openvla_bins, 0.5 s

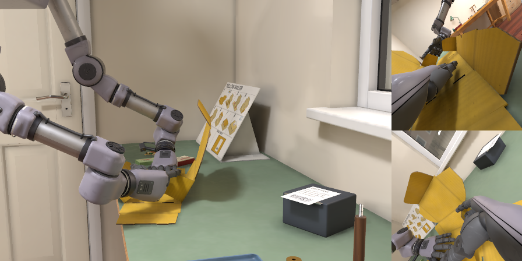R -103 107 1187, 1 -9 100, 98 21 1, 72, tips 15 -12 123, 26 104 124, 5 44 75, -11 40 66, -27 38 60. L -112 194 1419, 3 100 -8, 2 8 100, 30, tips 56 -104 74, 30 -143 97, 5 -154 101, -20 -145 98, -44 -122 86. Base. Camera 1180, -1 -99 -16

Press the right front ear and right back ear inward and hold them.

110 135 129 128 129 123 180 128 131 129 127 125 129 128 128 128 128 128 128 128 128 128 128 128 128 128 128 128 40 128 128 128 128 128 128 128 128 128 128 128 128 128 129 129 128 128 128
